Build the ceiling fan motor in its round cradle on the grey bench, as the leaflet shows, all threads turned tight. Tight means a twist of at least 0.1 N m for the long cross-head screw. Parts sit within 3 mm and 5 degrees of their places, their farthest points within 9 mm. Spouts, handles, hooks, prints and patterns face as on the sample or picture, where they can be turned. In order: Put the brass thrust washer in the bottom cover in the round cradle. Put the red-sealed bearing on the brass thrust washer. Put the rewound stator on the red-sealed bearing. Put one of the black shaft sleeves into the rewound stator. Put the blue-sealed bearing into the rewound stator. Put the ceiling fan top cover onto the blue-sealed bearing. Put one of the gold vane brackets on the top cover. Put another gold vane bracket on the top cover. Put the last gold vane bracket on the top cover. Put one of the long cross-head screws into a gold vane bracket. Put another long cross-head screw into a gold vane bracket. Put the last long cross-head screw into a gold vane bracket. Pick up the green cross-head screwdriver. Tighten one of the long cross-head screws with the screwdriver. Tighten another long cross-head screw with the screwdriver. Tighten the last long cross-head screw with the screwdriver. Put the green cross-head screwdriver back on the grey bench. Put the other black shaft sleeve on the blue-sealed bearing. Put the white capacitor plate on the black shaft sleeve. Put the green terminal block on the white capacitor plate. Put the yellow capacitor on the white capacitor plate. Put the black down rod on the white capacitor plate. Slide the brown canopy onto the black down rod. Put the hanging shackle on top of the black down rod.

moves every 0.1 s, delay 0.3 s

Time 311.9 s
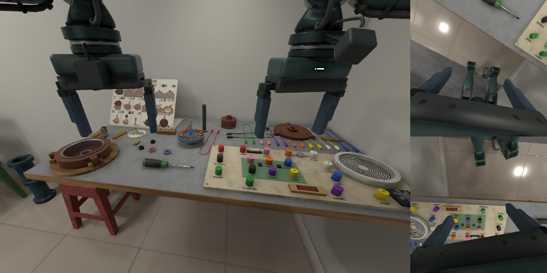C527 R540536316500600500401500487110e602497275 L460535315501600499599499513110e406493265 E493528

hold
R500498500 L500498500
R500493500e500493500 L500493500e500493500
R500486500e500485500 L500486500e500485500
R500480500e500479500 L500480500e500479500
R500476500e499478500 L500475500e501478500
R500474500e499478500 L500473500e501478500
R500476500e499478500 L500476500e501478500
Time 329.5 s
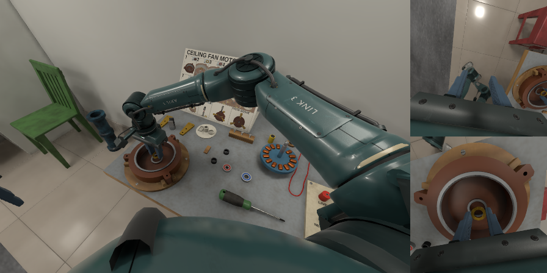C545 R454618337500600500411500545030e524538323 L399586273501600500545500589047e368531205 E482546

hold
R500502500
hold
hold
R500501500500500500510
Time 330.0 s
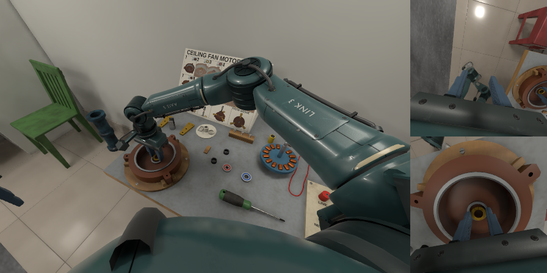C545 R453621336500600500411500545030e524540323 L399586273501600500545500589047e368531205 E482546

R500501500500500500508
hold
hold
R500494500
R500485500
R503475499
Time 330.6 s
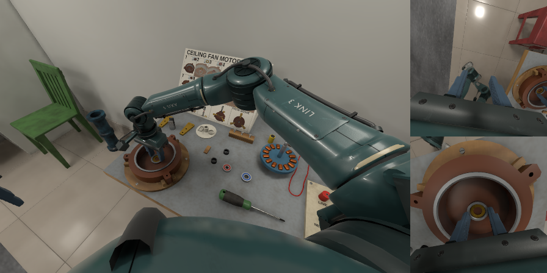C545 R454622336500600500411500545038e524540323 L399586273501600500545500589047e368531205 E482546

R510470498e513476503
R522473497500500500504
R536485496
R547494495
R552498494
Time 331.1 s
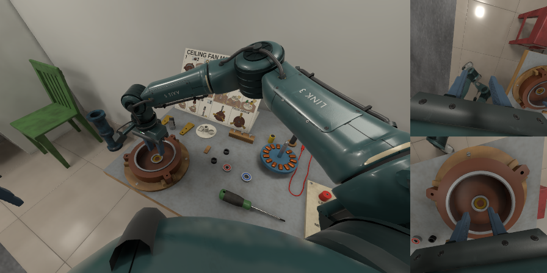C545 R456611336500600501411499545039e527534324 L399586273501600500545500589047e368531205 E482546

R555500493
R555503493
R555507493499500500500
R554509493
R554510493e548499491
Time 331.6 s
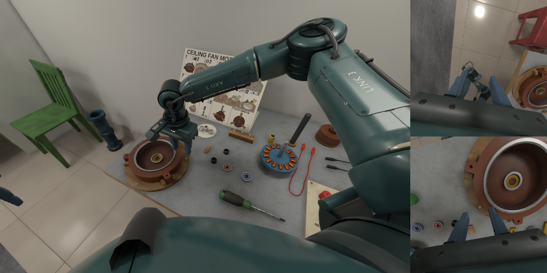C545 R482608333499600501411499545042e550526328 L399585273501600500545500589047e368531205 E482546

R553511494e546500488
R548514494
R539518495
R526519497e524517492
R512518499e512518497
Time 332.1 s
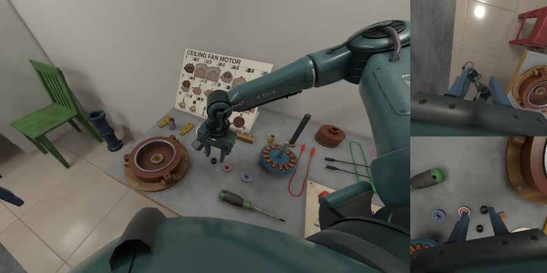C545 R513614330499600501411499545042e581527322 L399586273501600500545500589047e368532205 E482546

R504513500
hold
hold
hold
R499507499
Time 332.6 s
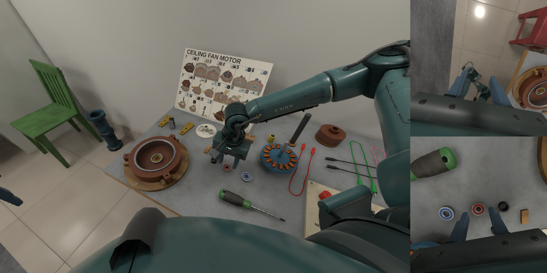C545 R520621329500600501411499545042e588532320 L399585273501600500545500589047e368531205 E482546

R499513499
R499514499
R499510500
R500506500
hold
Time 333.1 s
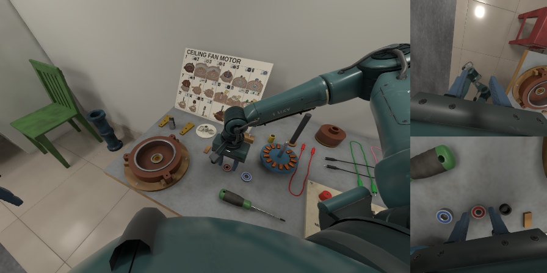C545 R520625329500600501411499545042e586534321 L399585273501600500545500589047e368531205 E482546

R500500500
R500500500500500500460
R500500500500500500460
R500500500500500500461
hold
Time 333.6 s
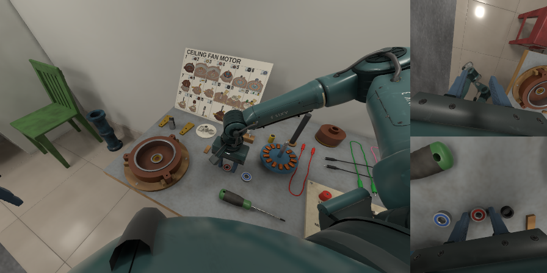C545 R520627329500600501411499545042e586535322 L399585273501600500545500589047e368531205 E482546

hold
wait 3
R499491500
R495481501
R483475502
R469476503
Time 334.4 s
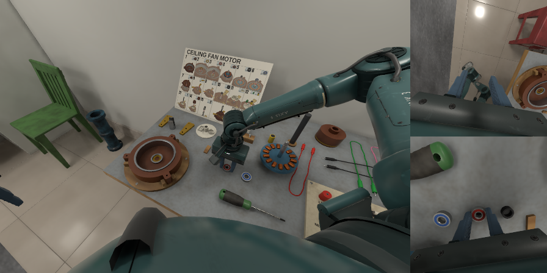C545 R520627329500600500411500545030e586535321 L399585273501600500545500589047e368531205 E482546

R458478505
R452481506
R449483506e452491511
R448484506
R447486507
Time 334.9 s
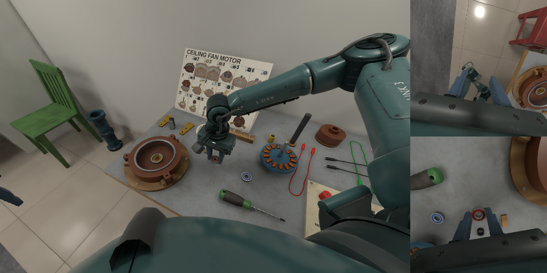C545 R505615330500600500411500545030e578531324 L399585273501600500545500589047e368531205 E482546

R447489507
R446493507501499500500
R446497506
R449501506
R455505506
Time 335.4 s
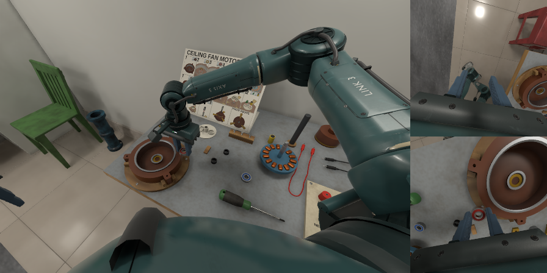C545 R478608333500600500411500545030e552529328 L399586273501600500545500589047e368531205 E482546

R467514505
R478522503
R490523502
R497518501
R500510501
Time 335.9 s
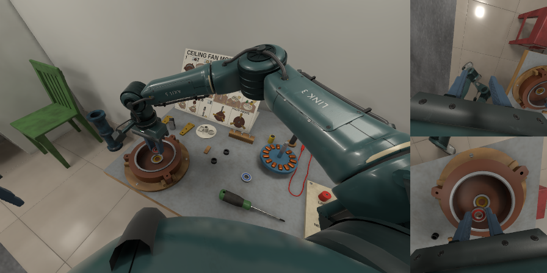C545 R455612336500600500410500544030e528535325 L399586273501600500545500589047e368531205 E482546

hold
hold
hold
R501504500
R501509500
R501512500
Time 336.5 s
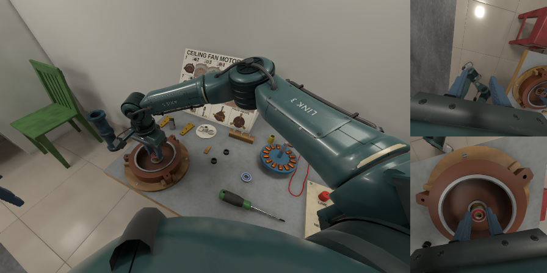C545 R453618336500600500410500544030e524540324 L399586273501600500545500589047e368531205 E482546

R500510500
R500506500
hold
hold
R500503500
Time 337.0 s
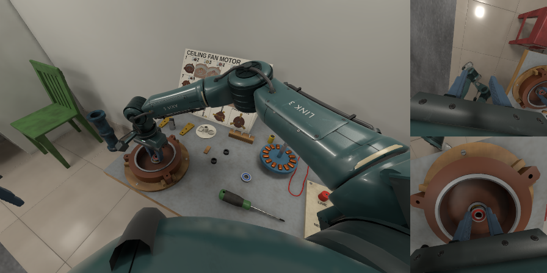C545 R453621336499600501410499545030e524542324 L398586273501600500545500589047e368532205 E482546

R500501500500500500510
R500500500500500500509
hold
hold
R500499500
R500497500
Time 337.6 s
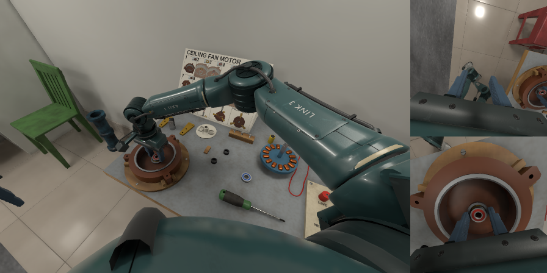C546 R453621336499600501410499544039e525542323 L399586273501600500545500589047e368532205 E482546

R500494500
R500493501
R500494501
hold
hold
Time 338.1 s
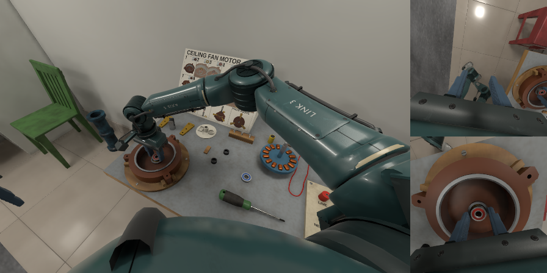C545 R453620336499600501410499544039e525541324 L399586273501600500545500589047e368532205 E482546

R501500500500500500479
hold
hold
hold
R500501500
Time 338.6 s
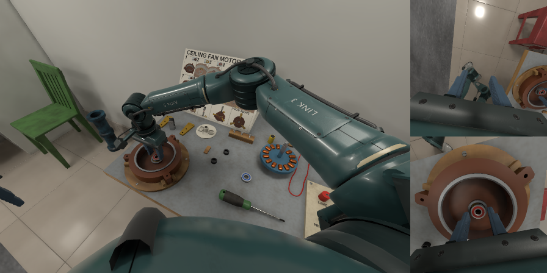C545 R453618336499600501410499544033e525540324 L399586273501600500545500589047e368532205 E482546

R500504500
R500508500
R500511500
R500514500499500500500
R500518500
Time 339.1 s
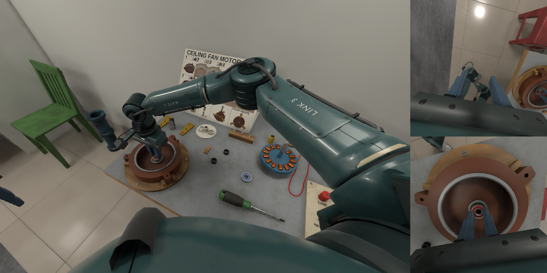C545 R454619336499600501410499545018e525541324 L399586273501600500545500589047e368532205 E482546

R500521500
R500522500
hold
hold
R500525500
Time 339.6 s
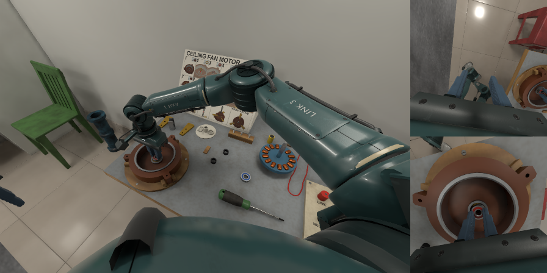C545 R453620337499600502410498545018e524542325 L398586274500600500545500589047e367532206 E482546

R500527500
R500528500
R499502502499500500500 L498502503
R498503503
hold
R500503499500500500500
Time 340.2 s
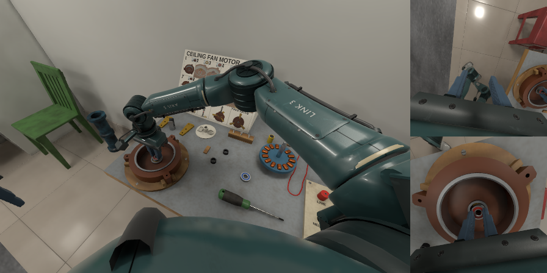C545 R453620337499600502410498545018e524542325 L398586274500600500545500589047e367532206 E482546

hold
R500502498
R501501497501500499500 L500501501
R501500496502500499525
R501500495502500499500
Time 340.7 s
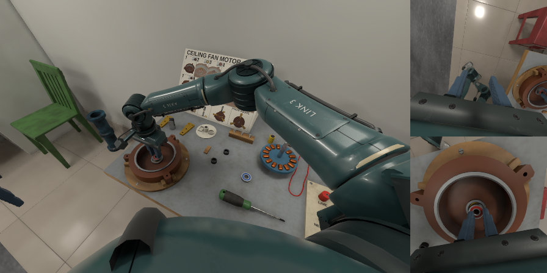C545 R453619337499600502411499545018e524541324 L399586273501600500545500589047e368532205 E482546

R500499496501500499500
R500499498
hold
hold
hold
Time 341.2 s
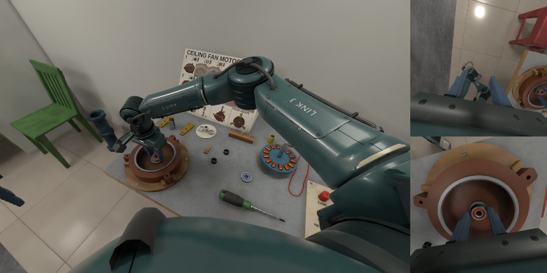C545 R453619335501600505411499545042e524540323 L399586273501600500545500589047e368531205 E482546

R500502501501500500500
R500504501502500500500
R500505501
R500505500
hold
hold
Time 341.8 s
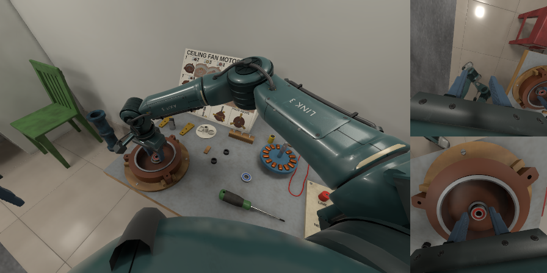C545 R453620336501600507411498545043e524540323 L399586273501600500545500589047e368531205 E482546

R500500501500500501460
R500500501500500501460
R500500500500500500460
hold
hold
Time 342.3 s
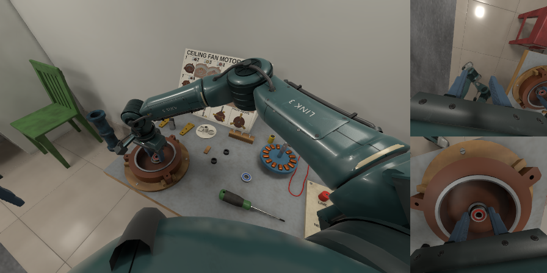C545 R454621336501600507411498545036e524541323 L399586273501600500545500589047e368531205 E482546

hold
R500496499498500500500
R500492499495500501500
R499488499494500502500
R500489499496500502500
R501495499
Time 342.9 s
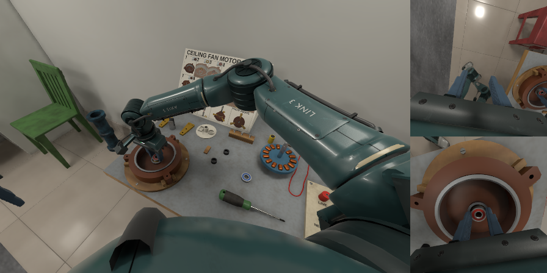C546 R454621335501600505411499545030e524541323 L399586273501600500545500589047e368531205 E482546

R500499500499500500500
hold
R500500500
R500500500
R500503500498500501500
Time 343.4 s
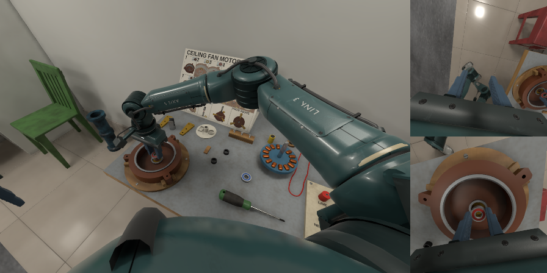C545 R453617335499600499411499545030e526540324 L399586273501600500545500589047e368532205 E482546

R500507500497500501500
R500510500496500502500
R500510499
R500509500
R500507500500500500500
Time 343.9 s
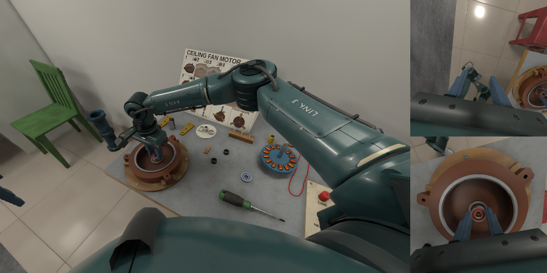C545 R453619335498600496411499545030e526542324 L399586273501600500545500589047e368532205 E482546

R500506500
hold
hold
R500503500
R500501500500500500510
